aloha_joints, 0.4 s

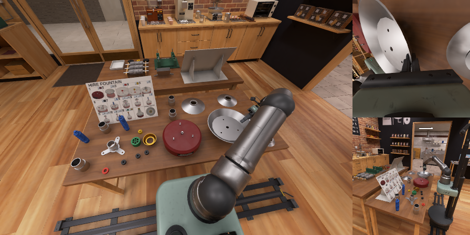R joints 53 62 0 60 17 94 -67, 427 -399 61, -11 63 -77, 13 -76 -64, 3. Torso joints 443. Base. Camera 9 137 709, 63 -10 -77, -16 -99 0
[0.916, 1.091, -0.004, 1.050, 0.302, 1.635, -1.170, 0.02, 0.443, 0.000, 0.000, 0.000]

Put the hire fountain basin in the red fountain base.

[0.885, 0.923, 0.015, 1.266, 0.324, 1.598, -1.143, 0.00, 0.443, 0.000, 0.000, 0.000]
